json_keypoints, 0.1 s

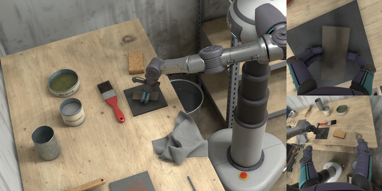R 237 -271 313, 75 27 -60, 19 -96 -19, 83, tips 0 -50 96, 8 49 97, -8 49 97. L 472 -24 10, 31 -13 -94, -45 -89 -2, 42, tips 0 28 85, 8 -25 85, -8 -27 85. Camera 730 1176 1436, -14 -64 -76, -95 31 -9
{"right": {"points": [146.4, -302.6, 385.1, 226.9, -220.8, 322.8, 247.0, -320.2, 303.6], "thumb": [0.0, -49.8, 96.1], "index": [7.6, 49.0, 96.9], "middle": [-7.6, 49.0, 96.9]}, "left": {"points": [435.0, -8.5, 123.3, 458.5, -51.9, 9.6, 486.3, 3.7, 11.1], "thumb": [0.0, 27.6, 85.0], "index": [7.6, -25.2, 84.8], "middle": [-7.6, -26.6, 85.2]}}

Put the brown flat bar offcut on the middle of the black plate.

{"right": {"points": [146.5, -302.4, 385.2, 227.0, -220.6, 322.8, 247.1, -320.0, 303.7]}, "left": {"points": [435.3, -8.1, 131.0, 458.3, -52.8, 17.3, 487.1, 5.0, 18.7], "thumb": [0.0, 29.1, 84.8], "index": [7.6, -27.7, 85.3], "middle": [-7.6, -27.2, 84.7]}}
